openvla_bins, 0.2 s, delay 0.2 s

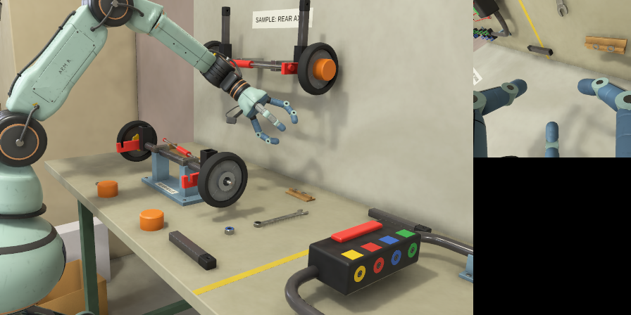R 128 -78 1194, 71 67 -20, 23 5 97, 70, tips 0 -43 145, 38 22 146, -37 21 146. Base. Camera 422, 2 -97 -25

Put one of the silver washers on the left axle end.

131 134 130 155 140 128 125 128 128 128 128 128 128 128 128 128 128 128 128
